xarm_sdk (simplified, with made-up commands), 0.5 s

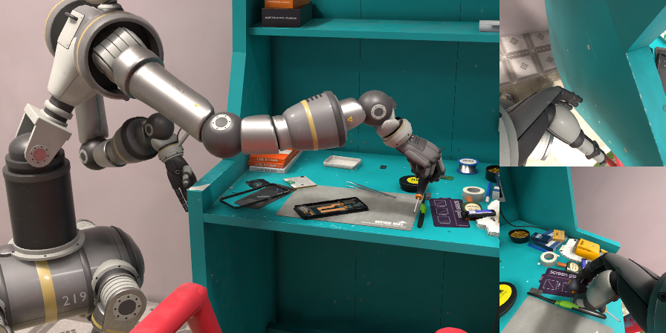R 742 -625 839, 30 26 -92, 62 -78 -2, 16, tips 13 23 104, 20 51 105, 5 52 105, -8 35 48, -18 34 44. L 356 -233 727, -15 -90 -41, -48 -30 83, 81, tips 13 10 103, 18 -89 104, 3 -89 105, -11 -90 102, -24 -88 86. Camera -230 -1834 1407, 39 86 -34, 90 -43 -3
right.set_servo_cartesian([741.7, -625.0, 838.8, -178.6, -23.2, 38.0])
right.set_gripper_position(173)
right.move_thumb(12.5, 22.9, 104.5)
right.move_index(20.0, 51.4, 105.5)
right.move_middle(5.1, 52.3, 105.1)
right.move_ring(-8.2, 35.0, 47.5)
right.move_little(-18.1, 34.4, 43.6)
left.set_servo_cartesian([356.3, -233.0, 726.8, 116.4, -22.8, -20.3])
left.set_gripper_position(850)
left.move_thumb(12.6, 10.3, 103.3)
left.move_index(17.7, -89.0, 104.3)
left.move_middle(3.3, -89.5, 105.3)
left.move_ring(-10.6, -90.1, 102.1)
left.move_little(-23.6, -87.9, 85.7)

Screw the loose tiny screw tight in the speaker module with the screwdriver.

right.set_servo_cartesian([694.3, -623.3, 873.4, -178.6, -52.5, 43.9])
right.set_gripper_position(15)
right.move_thumb(13.8, 38.4, 100.2)
right.move_index(18.7, 43.4, 103.0)
right.move_middle(4.5, 45.2, 102.8)
right.move_ring(-8.2, 35.5, 46.9)
right.move_little(-18.1, 35.4, 42.6)
left.set_servo_cartesian([356.1, -233.2, 727.0, 116.4, -22.8, -20.3])
